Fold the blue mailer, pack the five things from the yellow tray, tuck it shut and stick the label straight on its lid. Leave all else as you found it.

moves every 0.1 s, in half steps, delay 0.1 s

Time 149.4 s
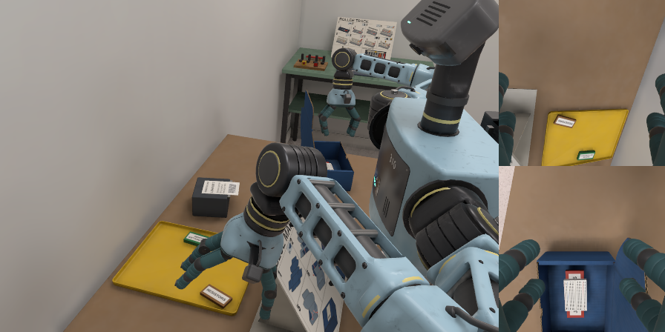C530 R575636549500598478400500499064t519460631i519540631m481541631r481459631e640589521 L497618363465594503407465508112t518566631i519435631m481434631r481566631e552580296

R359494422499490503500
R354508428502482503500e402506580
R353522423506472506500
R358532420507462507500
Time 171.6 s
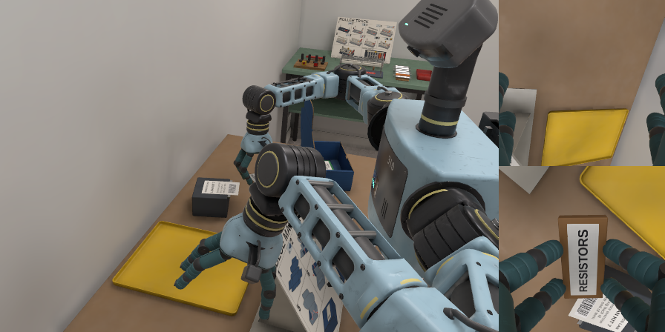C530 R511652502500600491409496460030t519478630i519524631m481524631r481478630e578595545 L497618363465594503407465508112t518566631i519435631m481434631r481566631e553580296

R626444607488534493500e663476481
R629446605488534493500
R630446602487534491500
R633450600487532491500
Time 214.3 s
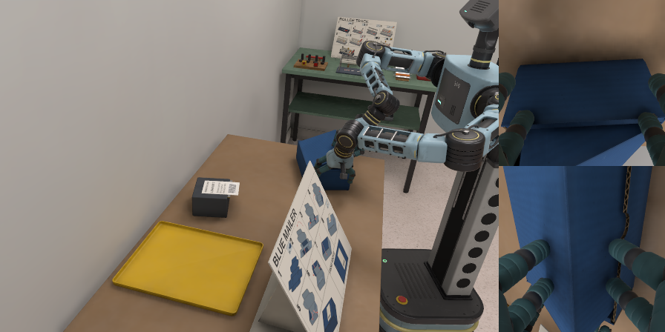C530 R593670585445583498583555503045t518468631i519529631m481529631r481467632e625604660 L580680556496590544400495499104t519560631i519440631m481449633r481558631e645620492

R516514502501500454500t500504499r500504499 L508520509m500497500
R514520503500500455500r500504499 Lm500495499r500479504
R511524502500500455500r500504499 Lm500494499
R509528503500498460500t501503500 Lm500493498r500480504
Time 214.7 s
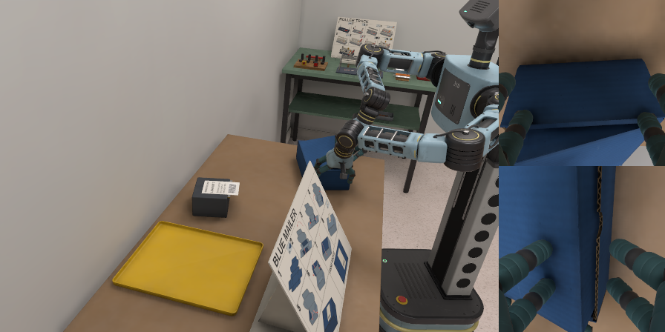C530 R596673585466594499594534503044t518469631i519529631m481529631r481469631e624606660 L579680556495590544400495499104t519560631i519440631m481448634r481557632e645620492

R505530504501500464500r500503500 Lm500492498
R502528503502500473500 Lm500493497
R501518502499500484500t500502500r500499501 Lm500494498r500480504
Lm500496498
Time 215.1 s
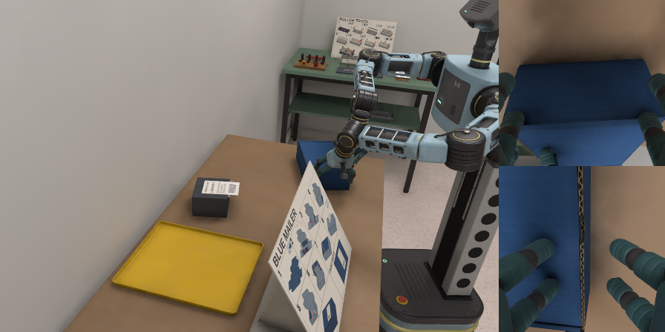C530 R597678585488599500599512503042t519471631i519529631m481530631r481472630e624611659 L580680557495590544400495499104t519560631i519440631m481440631r481558632e646620491

Lm500499500
Rt499501500r500498500 Lm500501500r500481503
Lm500502501
R498500504t500507500i500494500m500494500r500505500 L505514508r500481503
R498476504t500506499i500491498m500491498r500508499 L505492508
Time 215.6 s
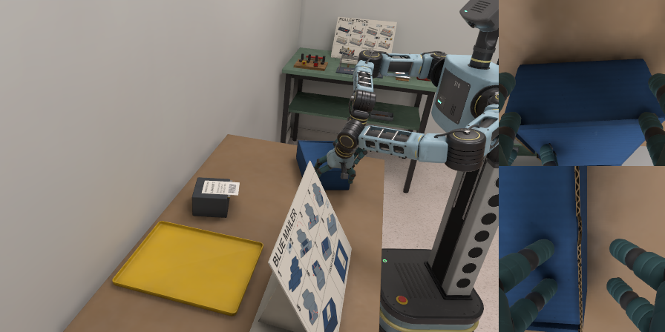C530 R598678585489599499599511503042t519471631i519529631m481529631r481470631e624612658 L580680557495590544400495498104t519560631i519440631m481439631r481559632e646620491

R497448507499504498500t500519494i500471490m500471490r500529490 L506466506t500494500i500506500m500507500r500485501
R492424522499518498500t500530486i500457476m500456476r500544476e501460513 L506436494491502497500t500488500i500512500m500512500r500487500
R488416541498536497500t500531484i500458472m500458471r500543471 L505412478485498507500t500488500i500512500m500512500r500496498
R481428560498556494500t500493504i500509506m500507505r500493505 L507406448475494521500t500489500i500511500m500511500r500494498
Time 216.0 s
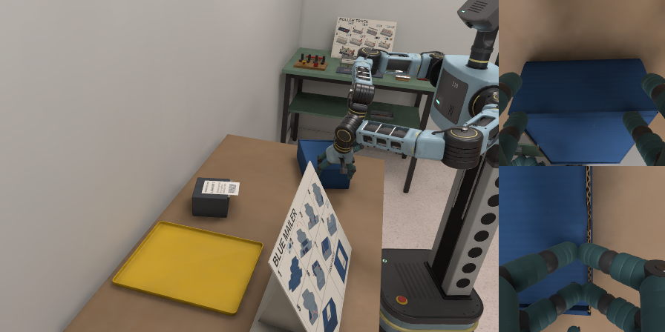C530 R596670587490599500599510499000t519492625i519502622m481505624r481495624e624609660 L580675557497591541400497499088t519552631i519447631m481447631r481544633e645618492

R474448574497568492500t500502502i500497502m500493499r500507499 L506412427466490532500t500489500i500511500m500512500r500492499
R467464583497576492500t500491506i500516509m500513507r500487507 L502418411458488539500t500489500i500511500m500512500r500490499
R465470586497578492500r500489505 L502422404453486542500t500489500i500511500m500512500r500489500
R465470586497580492500e513488553 L503422401452486543500t500488500i500511500m500512500r500488500
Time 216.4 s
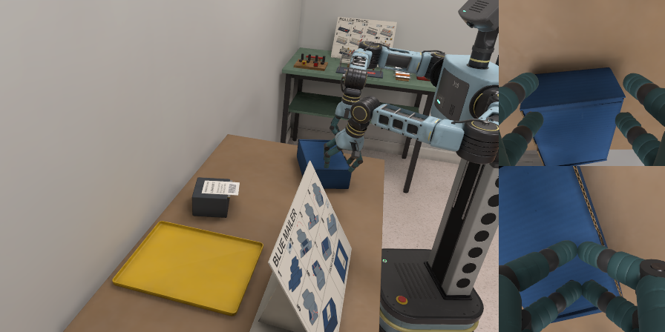C530 R593662596493600501594506468000t519489628i519505626m481507627r481493627e625605667 L580663547483595527401483497066t519540631i519458631m481458631r481538631e651611486

R466470588497580492500e514488551 L503426405453486542500t500488500i500512500m500512500r500488500
R465470586497580492500e516484547 L503446431466490532500t500488500i500512500m500512500r500488500
R467474583498576494500e515488542 L502468463t500489500i500513500m500512500r500494500
R477480560498554497500e509496530 Lt500494500i500511500m500506500r500494500
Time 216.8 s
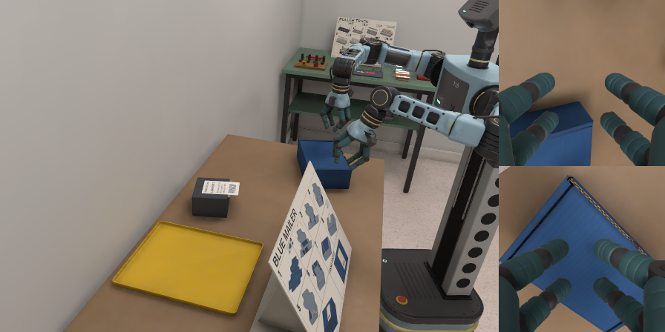C530 R587657610498600500572502430019t519482631i519517631m481518631r481483631e627603676 L580651531461592502408461496038t519526631i519471631m481472631r481524631e659607480

R487490535499530498500e505500516 Lt500496500i500506500m500506500
R497496514 Lt500497499i500504499m500504499r500495499
Lt500492497i500509496m500511496r500489496
Lt500499500i500501500m500502500r500499500
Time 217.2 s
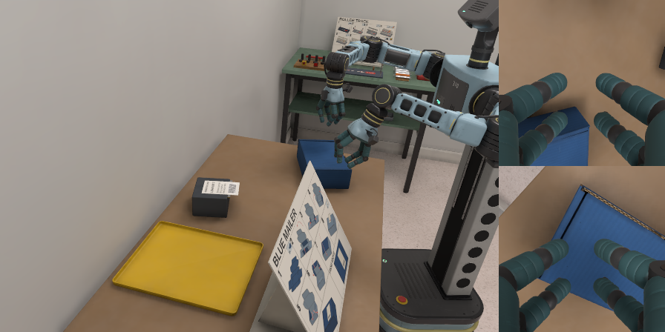C530 R584655617500600500553500415019t519482631i519517631m481518631r481482631e629602680 L580650529458591499409458497020t519518631i519481631m481481631r481518631e660606480

Lt500502501r500502501
hold
hold
L501500502
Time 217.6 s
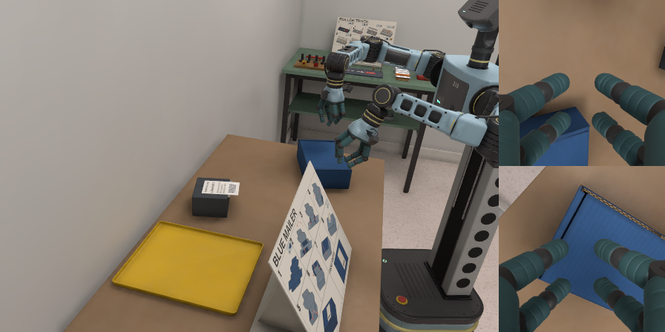C530 R584655617500600500553500415019t519482631i519517631m481518631r481482631e629602680 L580650529458591499409458497020t519518631i519482631m481482631r481517631e660606480

hold
L501500502
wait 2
B501500495
B506500481
B511499463
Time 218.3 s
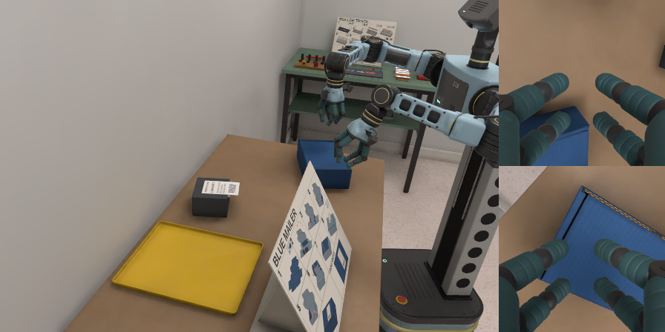C530 R584655619500600500552500415019t519482631i519517631m481518631r481482631e629602680 L579650530458591499409458498020t519518631i519482631m481482631r481518631e659606480

B514499451
R497502507 B515499449
B513499457
B508499473
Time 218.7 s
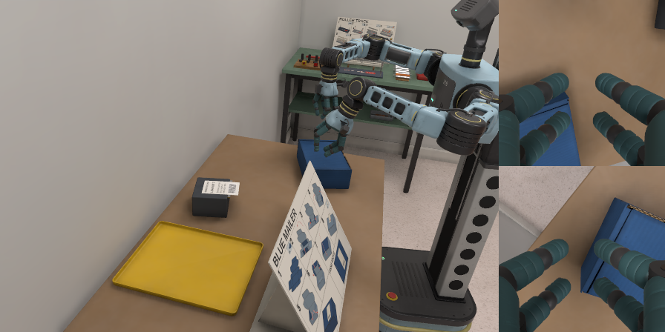C530 R581655637500600500540500408019t519482631i519517631m481518631r481482631e635602690 L564650550458591505410458511020t519518631i519482631m481482631r481518631e639606488

hold
L508496497501500502500
hold
hold
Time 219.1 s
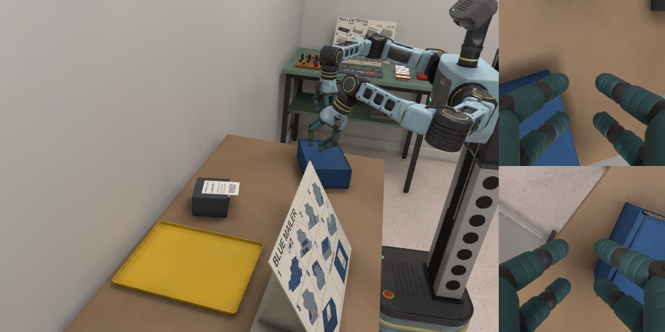C530 R582655641500600500537500407019t519482631i519517631m481518631r481482631e637602694 L562650555458591506410458513020t519518631i519482631m481482631r481518631e633606491

hold
hold
hold
hold
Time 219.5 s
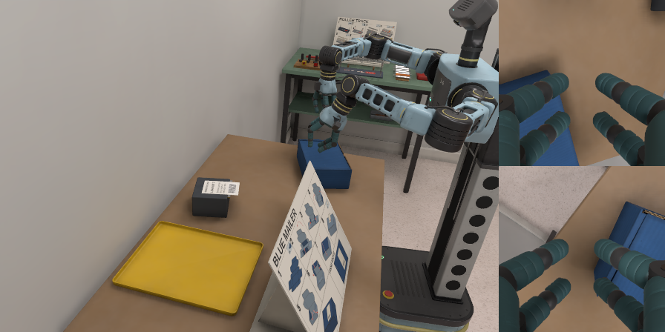C530 R582655641500600500537500407019t519482631i519517631m481518631r481482631e637602694 L562650555458591506410458513020t519518631i519482631m481482631r481518631e633606491

hold
hold
hold
R499500498501528494500 L464504481500498507500
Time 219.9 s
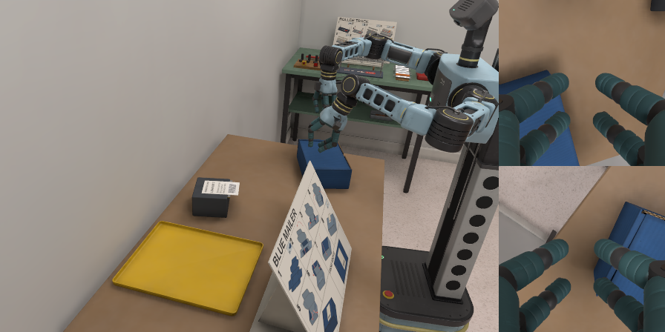C530 R582655641500600500537500407019t519482631i519517631m481518631r481482631e637602694 L562650555458591506410458513020t519518631i519482631m481482631r481518631e633606491

R496502493502554492500 L426508459501496513500
R491502489503576486500 L395514439502494518500
R490504488503584486500 L383516433501492521500
R488504489503588486500e481500462 L379516430501492523500
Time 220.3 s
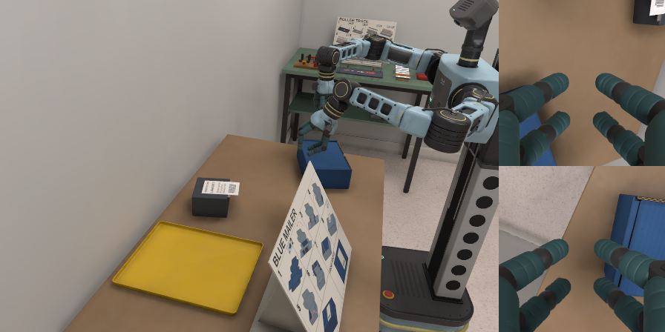C530 R581655640504600500516500401019t519482631i519517631m481518631r481482631e636602691 L553651550454588506412453511020t519518631i519482631m481482631r481518631e632607492

R491502489503588486500 L379514430501492523500
R492502491503588486500 L379514430502492525500
R490502492503588486500 L381514429502492525500
R490504492504588483500 L379516430502492525500
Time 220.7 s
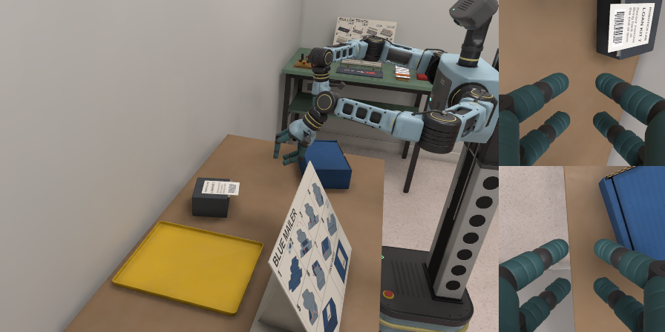C530 R579656638512599498468502405019t519482631i519517631m481518631r481482631e633602686 L533654539444583505417444507020t519518631i519482631m481482631r481518631e629609495

R489504490504588483500 L386514433501492523500
R491504489502588484500e492502477 L418510453499494517500
R492504491503588486500 L457504473499496513500
R493502493503588486500
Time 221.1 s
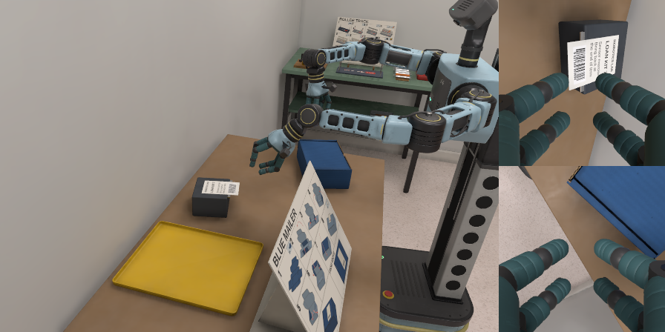C530 R577657636520598491424510436019t519482631i519517631m481518631r481482631e631604682 L513657528435576504424435503020t519518631i519482631m481482631r481518631e623612501

R493502493503588486500 L499496498
R492502491503588486500
R489504490505588485500
R490504492505588485500
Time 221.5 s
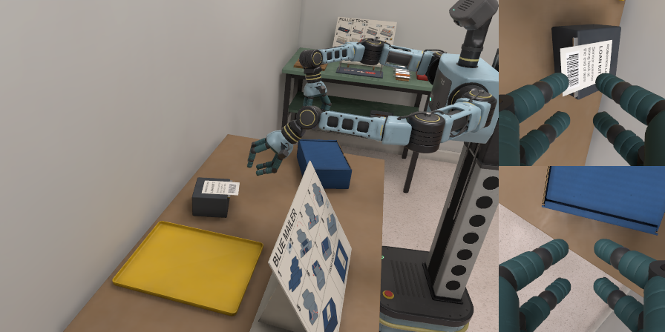C530 R576657634521596484405516473019t519482631i519517631m481518631r481482631e631604681 L512656527433574503426433503020t519518631i519482631m481482631r481518631e622613502

R492504491502588484500e502502503
R493502493502590484500
R493502493503590486500
R492502491503588486500
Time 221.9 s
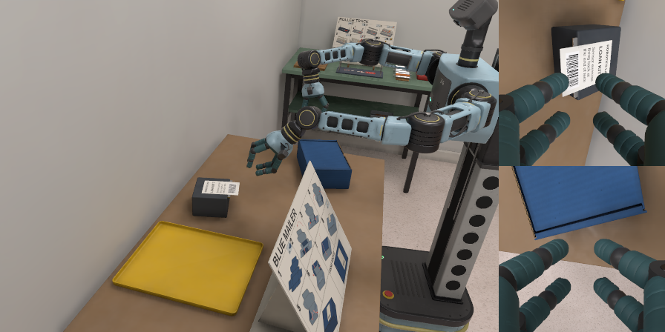C530 R573658632519595475407526527019t519482631i519517631m481518631r481482631e631605681 L512657527433574503426433503020t519518631i519482631m481482631r481518631e622613502

R494504490503588486500
R494504490502588484500
R494502490502588484500e506494513
R492502491502588484500e504492509
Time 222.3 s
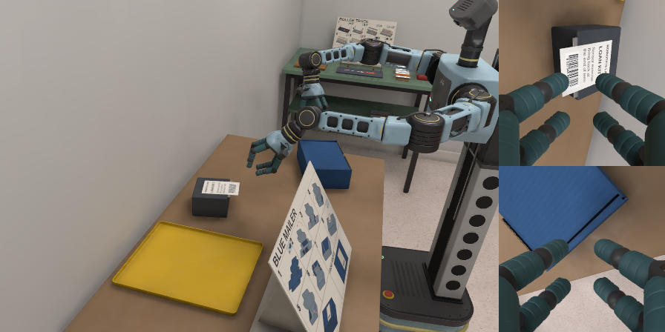C530 R572659630514594470429531563019t519482631i519517631m481518631r481482631e632605684 L512657527433574503426433503020t519518631i519482631m481482631r481518631e622613502

R493502493503590486500e505484511
R494502490503590486500
R495502492503584486500 L503498501
R497502495502562489500
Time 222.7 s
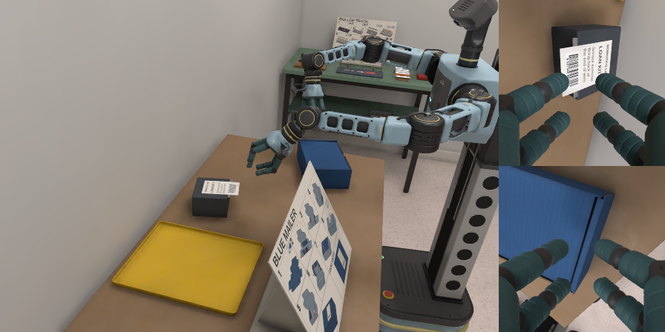C530 R570659628505594466476534591019t519482631i519517631m481518631r481482631e633603686 L512657527433574503426433503020t519518631i519482631m481482631r481518631e622613502

hold
hold
hold
R503498501
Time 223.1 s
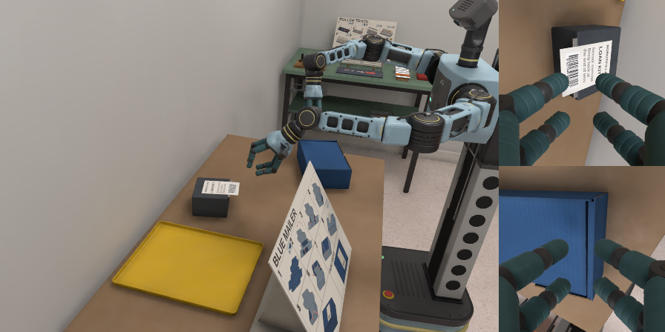C530 R569660627501594466497534594019t519482631i519517631m481518631r481482631e634602687 L512657527433574503426433503020t519518631i519482631m481482631r481518631e622613502

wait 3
L504496502
R506498501
hold
hold
R503498501
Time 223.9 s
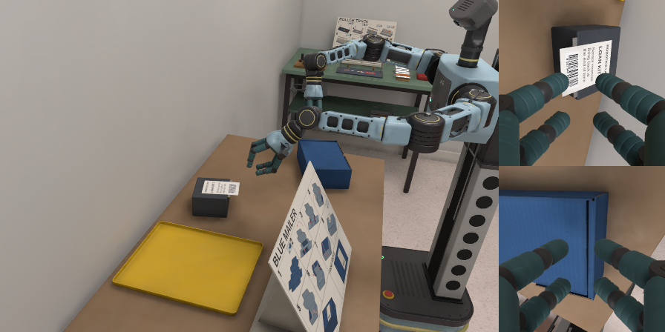C530 R569660627501594466497534594019t519482631i519517631m481518631r481482631e634602687 L512656527433574503426433503020t519518631i519482631m481482631r481518631e622613502

hold
hold
L495526508499500510500e499506503
L490554514500500519500
L486580519501500528500
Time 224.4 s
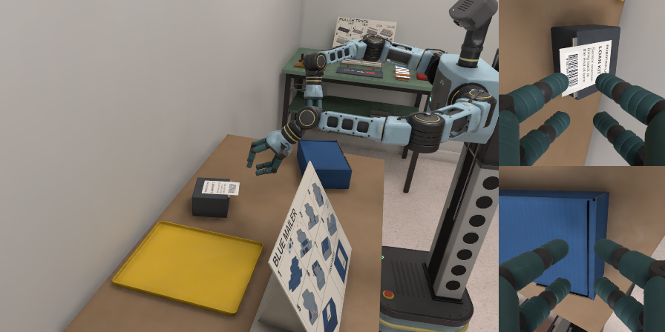C530 R569659627501594466497534594019t519482631i519517631m481518631r481482631e634602687 L512657527433574503426433503020t519518631i519482631m481482631r481518631e622613502

L484588520502500532500
L483592518502500539500
L482586516502502544500
L475568513502502539500
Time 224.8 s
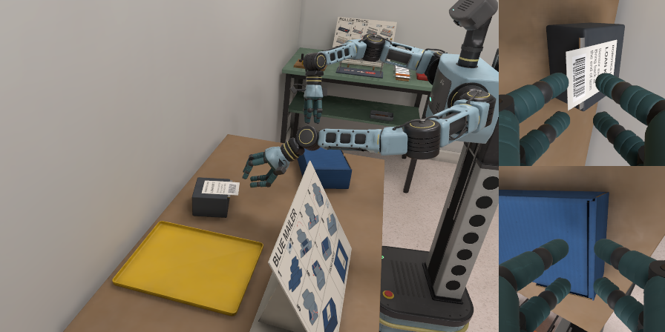C530 R569659627501594466497534594019t519482631i519517631m481518631r481482631e634602687 L508670529421562502438421503020t519518631i519482631m481482631r481518631e622619503

L469548511502504529500
L462528508502502518500
L461512506
L472502504
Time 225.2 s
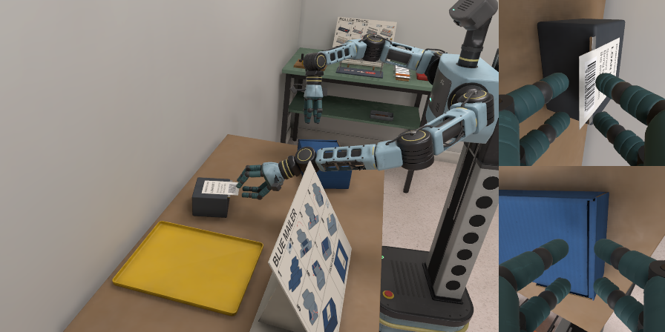C530 R569659627501594466497534594019t519482631i519517631m481518631r481482631e634602687 L504679531412548504452412502020t519518631i519482631m481482631r481518631e621629507

hold
hold
Lt500494500i500506500m500505500r500494500
hold
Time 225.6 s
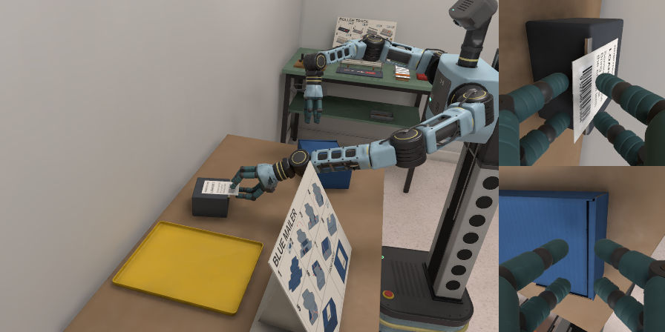C530 R569659627501594466497534594019t519482631i519517631m481518631r481482631e634602687 L499680532411546504454411502020t519518631i519482631m481482631r481518631e619630512

Lt500494500m500505500
Lt500494500i500506500m500505500r500494500
Lt500494500i500506500m500505500r500494500
Lt500494500i500506500m500505500r500494500
